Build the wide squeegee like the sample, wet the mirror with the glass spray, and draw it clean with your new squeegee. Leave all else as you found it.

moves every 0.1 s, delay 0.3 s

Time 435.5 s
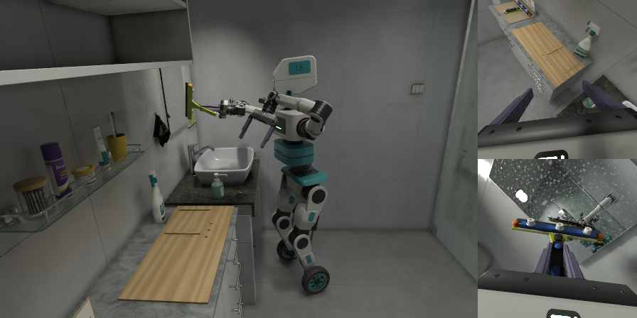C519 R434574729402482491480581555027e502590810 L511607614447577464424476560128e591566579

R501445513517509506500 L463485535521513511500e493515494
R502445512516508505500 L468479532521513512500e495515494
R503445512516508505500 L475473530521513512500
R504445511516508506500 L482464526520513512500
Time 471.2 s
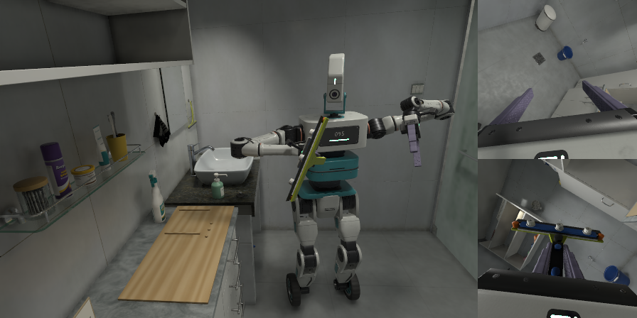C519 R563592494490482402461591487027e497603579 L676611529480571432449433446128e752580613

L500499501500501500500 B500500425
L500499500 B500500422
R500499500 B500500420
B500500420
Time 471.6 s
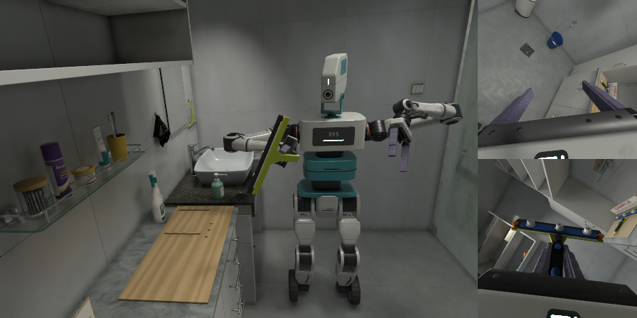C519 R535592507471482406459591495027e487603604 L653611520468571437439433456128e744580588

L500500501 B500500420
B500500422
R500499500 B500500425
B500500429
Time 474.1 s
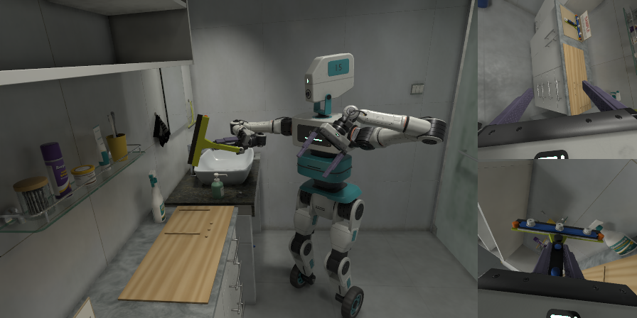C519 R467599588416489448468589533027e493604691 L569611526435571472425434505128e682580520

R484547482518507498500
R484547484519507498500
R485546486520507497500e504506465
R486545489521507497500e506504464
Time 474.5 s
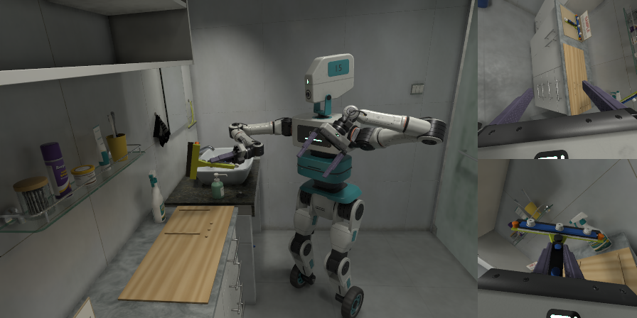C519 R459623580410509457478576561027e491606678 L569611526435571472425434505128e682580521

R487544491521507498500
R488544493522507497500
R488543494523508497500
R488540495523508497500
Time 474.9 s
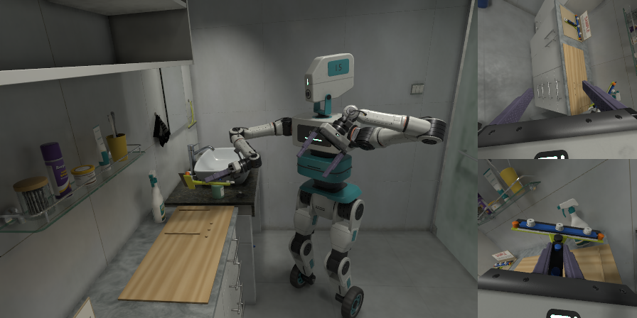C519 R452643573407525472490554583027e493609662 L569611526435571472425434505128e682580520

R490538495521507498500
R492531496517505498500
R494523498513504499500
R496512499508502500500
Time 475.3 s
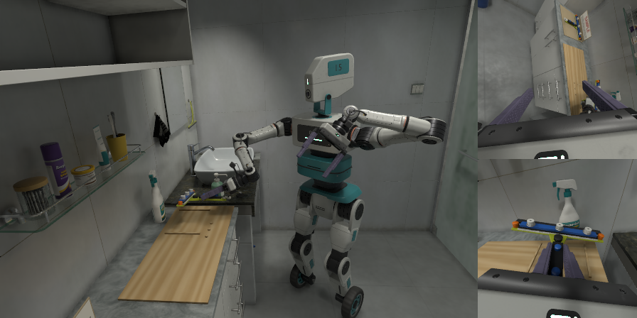C519 R446663571407537495504523597027e499615645 L569611526435571472425434505128e682580520

R499506499504501500500
R499500500
hold
hold
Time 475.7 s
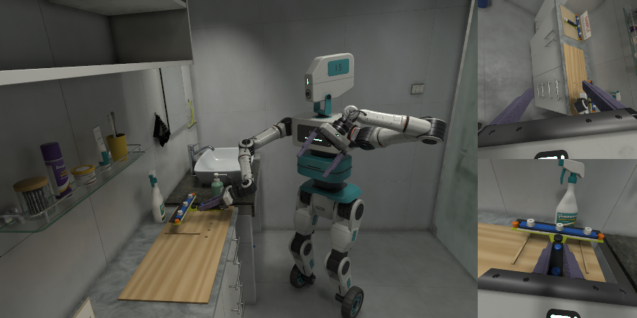C519 R443674569409540509511502599027e506620634 L569611526435571472425434505128e682580520

R500499500501500502500
hold
R501502500
R500506501
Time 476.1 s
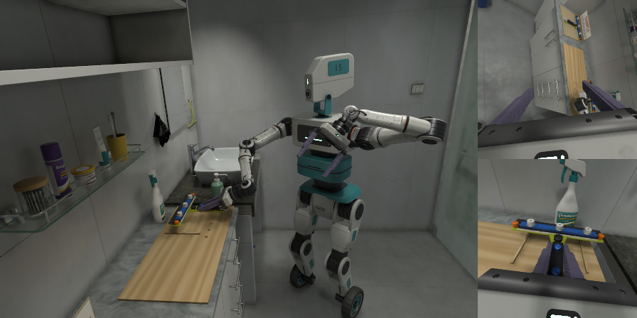C519 R443674569409541509511501599027e506620633 L569611526435571472425434505128e682580520

R500514501
R500520500
R501519500
R501515500
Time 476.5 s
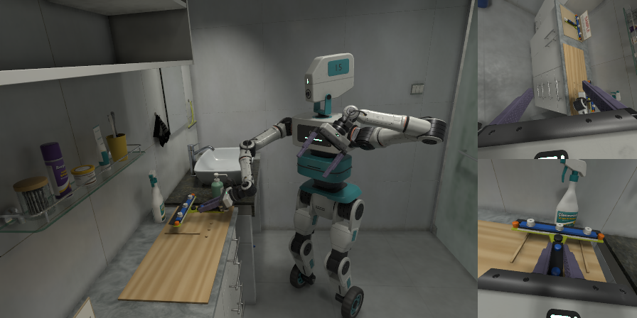C519 R443676569409540510511500599027e507621633 L569611526435571472425434505128e682580520

R501510500
R501507500
R500504500
R500502500
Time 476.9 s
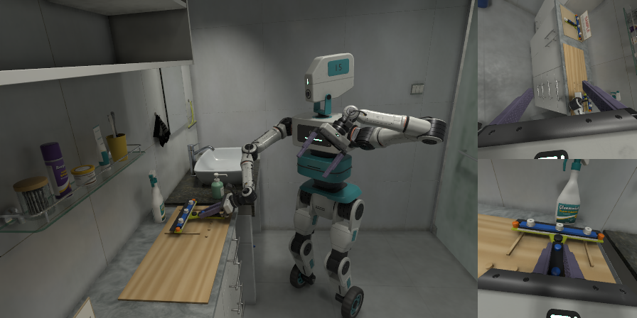C519 R443683570409540510511500599027e510626631 L569611526435571472425434505128e682580520

hold
hold
hold
R500499500500500500519
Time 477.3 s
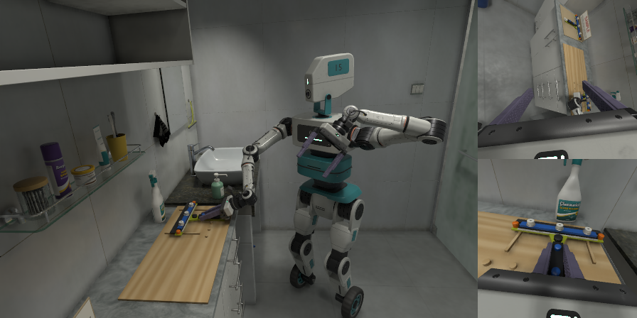C519 R443687570409540510511500599027e511628631 L569611526435571472425434505128e682580520

hold
hold
hold
hold
hold
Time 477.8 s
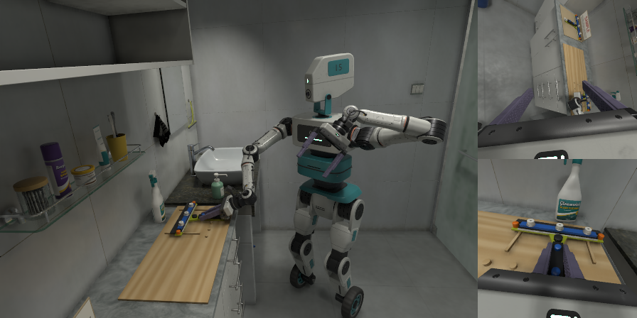C519 R443687570409541510511500599027e511628631 L569611526435571472425434505128e682580520

hold
R501499500
R502496500
R503491500e496491501
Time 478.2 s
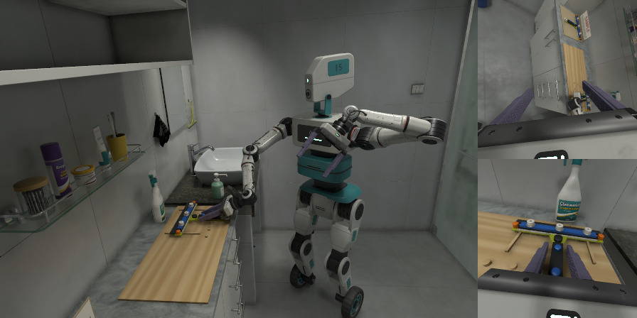C519 R443686570409540510511501599046e511628631 L569611526435571472425434505128e682580520

R504485499
R505479500
R507474500
R509468500
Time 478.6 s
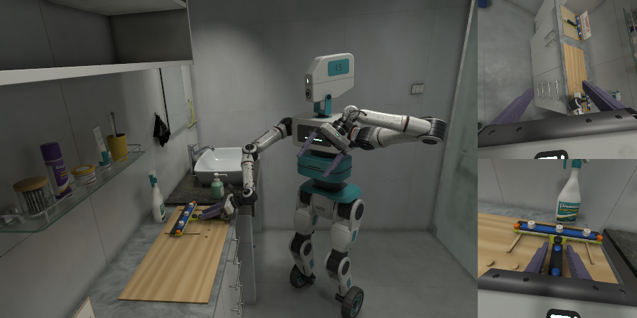C519 R444684569409540510511501599046e510626631 L569611526435571472425434505128e682580520

R510462499
R511457499
R511459499
R508466500
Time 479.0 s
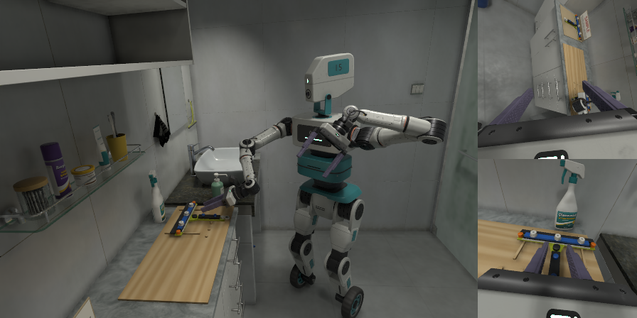C519 R447673569409540509511501599046e506620633 L569611526435571472425434505128e682580520

R505477500
R503487499
R502494499
hold
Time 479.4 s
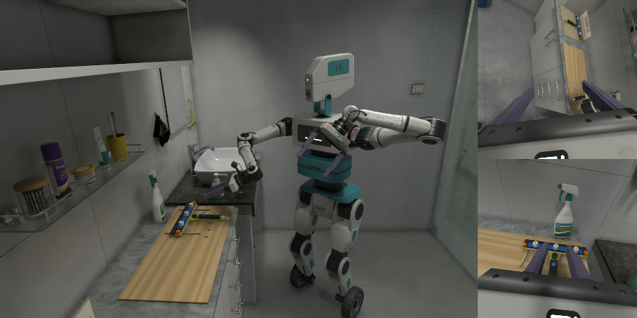C519 R451656569409540509511501599046e504611635 L569611526435571472425434505128e682580520

R500500500
hold
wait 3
R499501500
hold
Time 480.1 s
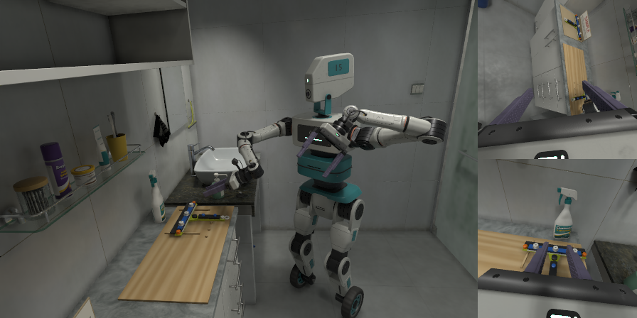C519 R452652568409540510511500599046e504609635 L569611526435571472425434505128e682580520

hold
hold
hold
hold
hold
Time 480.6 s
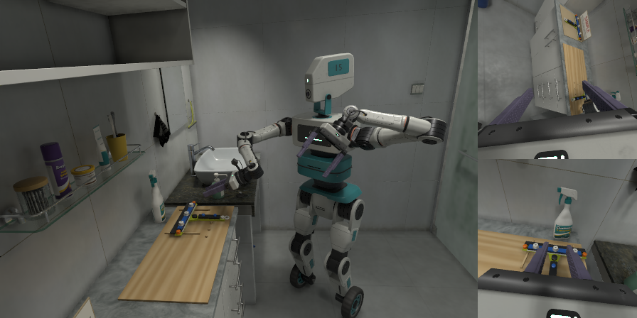C519 R452653569409540510511500599046e504609635 L569611526435571472425434505128e682580520

hold
hold
hold
hold
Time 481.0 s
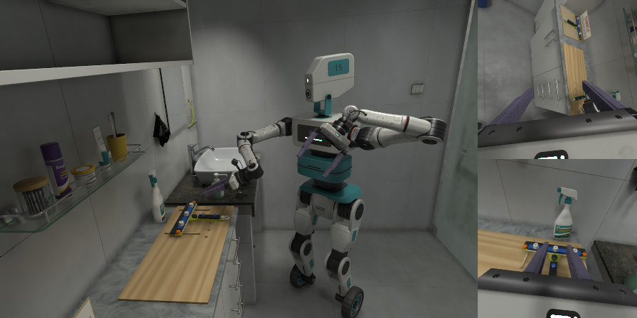C519 R452653569409540510511500599046e504609635 L569611526435571472425434505128e682580520

hold
hold
hold
hold
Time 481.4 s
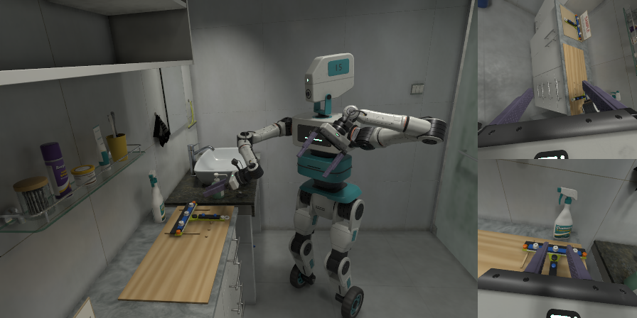C519 R452653569409540510511500599046e504609635 L569611526435571472425434505128e682580520

done
